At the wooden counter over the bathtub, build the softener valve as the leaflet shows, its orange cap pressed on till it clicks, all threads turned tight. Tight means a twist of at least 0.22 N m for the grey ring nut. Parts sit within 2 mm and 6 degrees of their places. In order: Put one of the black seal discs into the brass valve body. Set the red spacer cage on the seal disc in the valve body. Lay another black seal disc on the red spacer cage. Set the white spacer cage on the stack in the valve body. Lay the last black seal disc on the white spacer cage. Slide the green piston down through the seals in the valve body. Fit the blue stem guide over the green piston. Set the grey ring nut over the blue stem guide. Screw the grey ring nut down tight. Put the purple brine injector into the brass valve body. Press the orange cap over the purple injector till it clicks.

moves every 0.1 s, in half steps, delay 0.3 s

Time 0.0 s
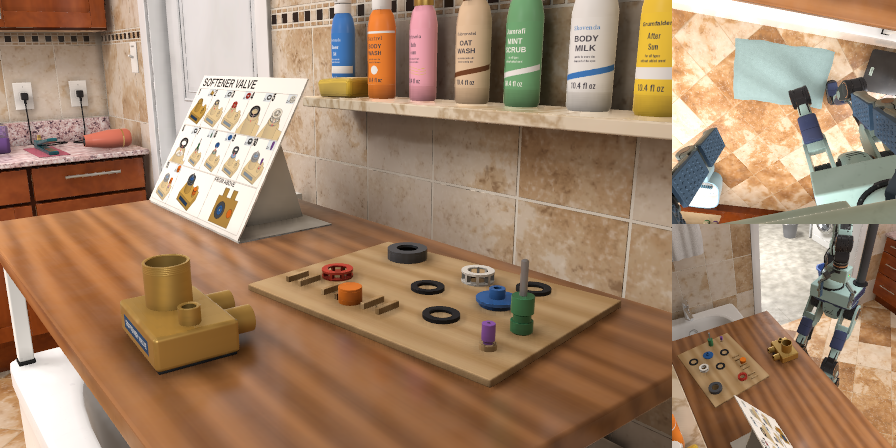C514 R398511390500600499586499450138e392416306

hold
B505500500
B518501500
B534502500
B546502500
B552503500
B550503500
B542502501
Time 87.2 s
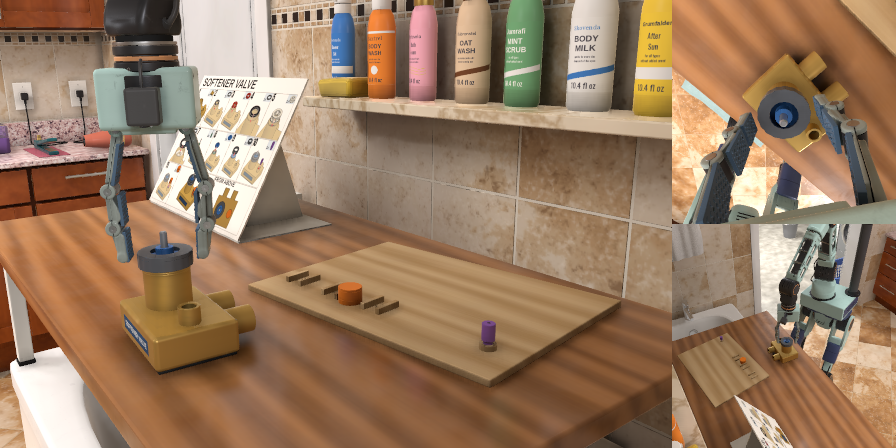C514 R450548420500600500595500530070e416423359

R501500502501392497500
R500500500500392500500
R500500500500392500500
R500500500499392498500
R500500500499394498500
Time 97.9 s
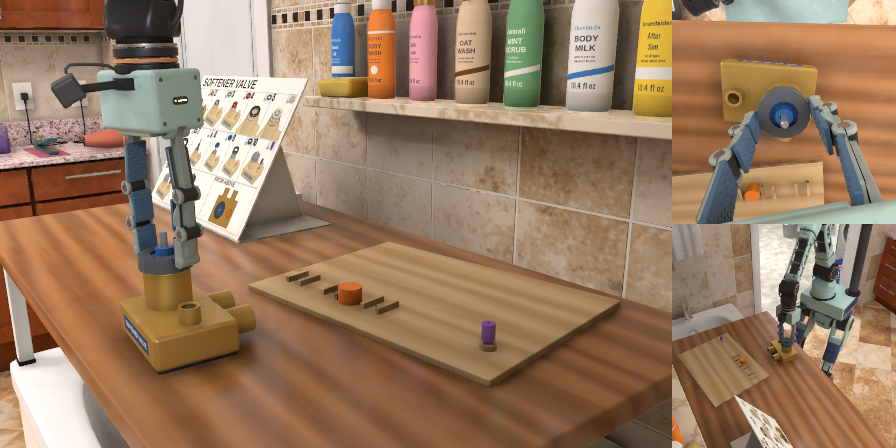C514 R450548420500600500430500572058e424423356

R499500498501606502500
R499500498503606501500
R499500498503608501500
R499500498503608501500e480500506
R499500498503606501500
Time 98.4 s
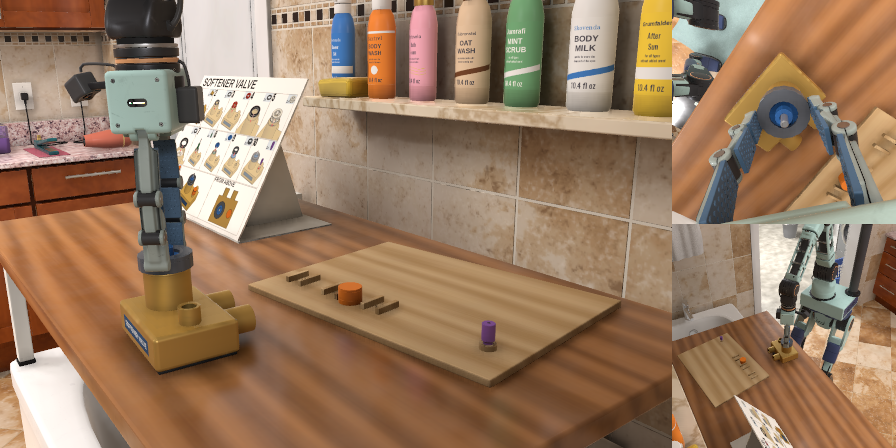C514 R450548420500600499521501598058e420423358

R498500501503606501500
R498500501500606500500
R498500501500606500500
R498500501501608502500
R498500501501606502500
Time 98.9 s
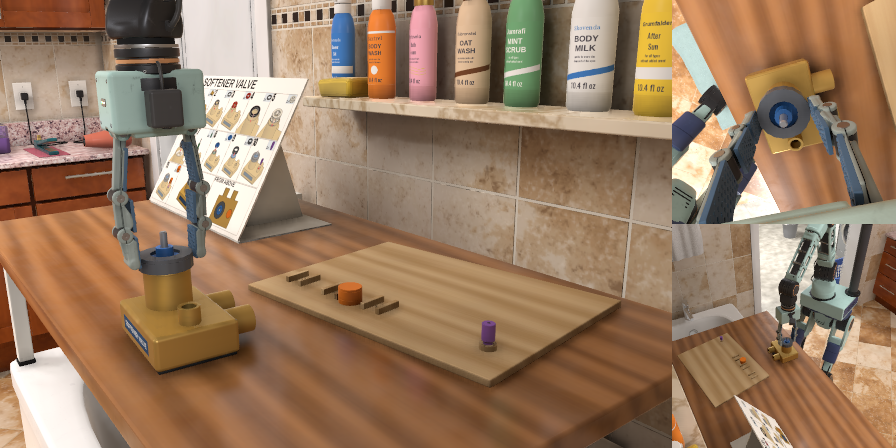C514 R450548420500600500594500535058e416423359

R498500501501606502500
R498500501501608502500e479504511
R498500501501606502500
R498500501501606502500
R500502500502606503500
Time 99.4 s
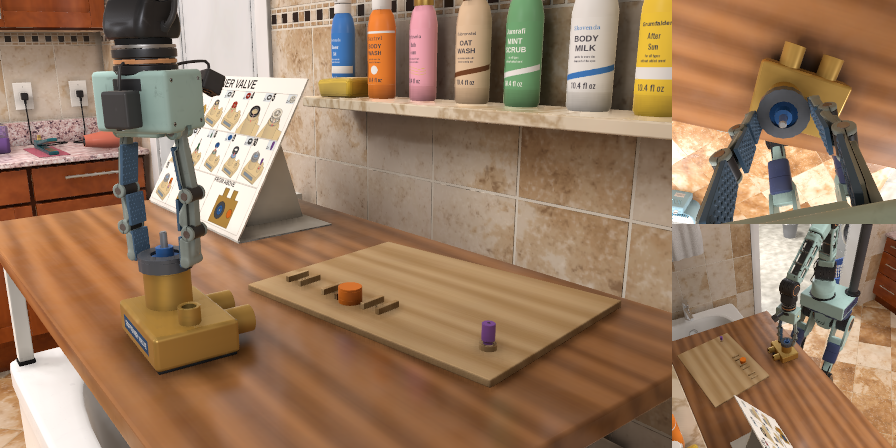C514 R450548420501600500580499440058e411424361

R500502500502606503500
R500502500503606501500
R500502500503608501500
R500502500503606501500e473508513
R500502500501608502500
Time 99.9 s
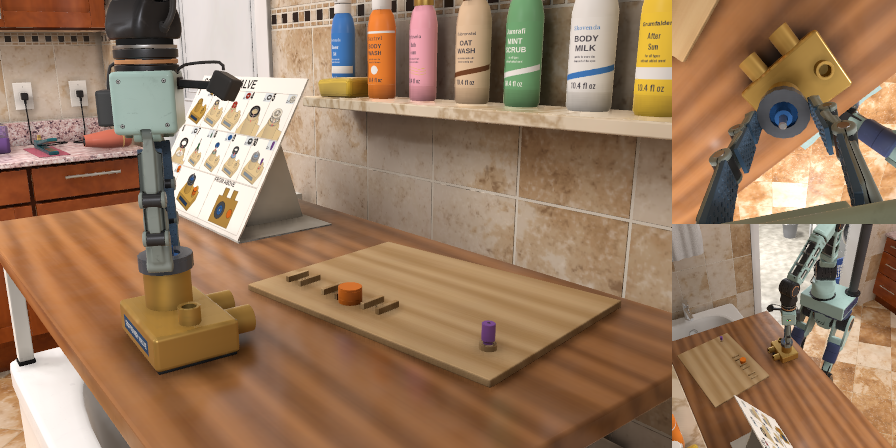C514 R450548420500600499493499400058e406425365

R500502500500606500500
R500502500500606500500
R500502500500606500500
R500502500498604501500
R500502500498596501500
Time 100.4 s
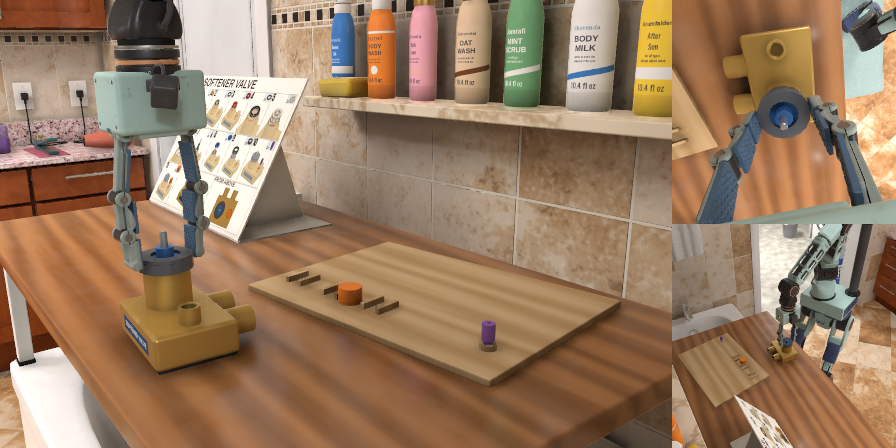C514 R450548420500600500412500452058e399427368

R500502500498584501500
R500502500501570502500
R500502500501560502500
R500502500500548500500e476514515
R499502498500534500500
